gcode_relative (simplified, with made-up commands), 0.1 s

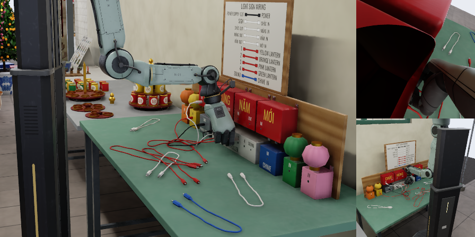R 515 149 37, 6 45 -89, 33 -85 -41, 0, tips 22 42 128, 25 65 131, 8 55 75, -14 52 67. Base. Camera 313 -1598 546, 1 97 -23, 100 -1 2

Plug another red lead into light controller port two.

G91 G1 X0.0 Y0.5 Z-0.1
M100 (thumb) 0.3 3.0 -2.0
M100 (index) 0.3 -2.5 -2.0
